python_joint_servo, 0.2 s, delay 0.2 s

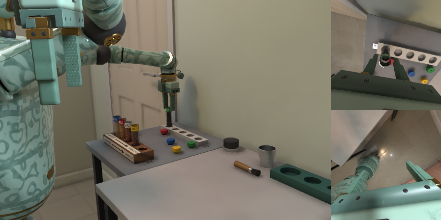R joints 122 -14 64 103 0 148 19, 347 -453 1192, 0 0 -100, 0 -100 0, 110. L joints 109 64 -110 64 128 -96 58, 528 547 911, 0 0 -100, 50 -87 0, 44. Torso joints 273. Base. Camera 466 -880 1261, 3 97 -25, 100 -4 -3
right.servo_j([2.122, -0.240, 1.125, 1.798, -0.001, 2.589, 0.338])
right.gripper.move(0.110)
left.servo_j([1.895, 1.123, -1.923, 1.125, 2.230, -1.674, 1.008])
left.gripper.move(0.044)
torso.move(0.273)
base.move(0.000, 0.000, 0.000)

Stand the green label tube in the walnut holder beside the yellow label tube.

right.servo_j([2.122, -0.241, 1.125, 1.798, -0.001, 2.590, 0.338])
left.servo_j([1.864, 1.118, -1.920, 1.116, 2.218, -1.640, 0.989])
left.gripper.move(0.026)
